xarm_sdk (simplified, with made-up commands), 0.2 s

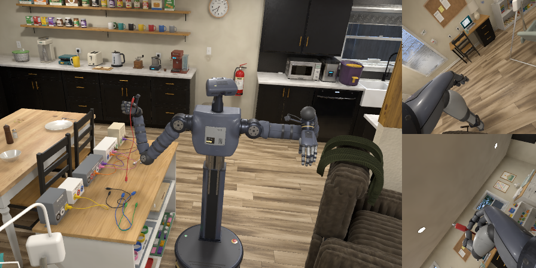R 132 -502 587, 71 59 39, 49 -80 33, 0, tips 18 36 106, 19 53 108, 7 44 67, -10 41 60, -22 40 54. L 410 452 472, 0 0 -100, -100 0 0, 96, tips 15 12 123, 21 -106 124, 4 -106 125, -13 -107 122, -28 -104 102. Base. Camera 1805 77 1198, -90 -9 -42, -11 99 4
right.set_servo_cartesian([131.8, -502.1, 586.8, 40.3, -59.3, 175.5])
right.set_gripper_position(0)
right.move_thumb(17.7, 36.3, 106.1)
right.move_index(19.1, 52.9, 107.8)
right.move_middle(6.8, 43.8, 66.7)
right.move_ring(-10.2, 41.3, 59.6)
right.move_little(-21.7, 40.3, 54.1)
left.set_servo_cartesian([410.1, 451.7, 472.4, 180.0, 0.0, -90.0])
left.set_gripper_position(850)
left.move_thumb(15.0, 12.0, 123.1)
left.move_index(21.1, -105.7, 124.2)
left.move_middle(4.0, -106.2, 125.3)
left.move_ring(-12.6, -106.9, 121.5)
left.move_little(-28.2, -104.4, 102.2)
base.move(0.0, 0.0, 0.0)

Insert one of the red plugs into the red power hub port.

right.set_servo_cartesian([81.3, -505.7, 557.6, 38.8, -54.4, 167.3])
right.move_thumb(18.5, 39.7, 105.0)
right.move_index(19.9, 49.5, 106.0)
right.move_middle(6.8, 43.8, 65.7)
right.move_ring(-10.3, 42.3, 58.1)
right.move_little(-21.0, 40.6, 53.4)
left.set_servo_cartesian([410.2, 451.8, 472.3, 180.0, 0.0, -90.0])
base.move(0.2, 0.0, 0.0)
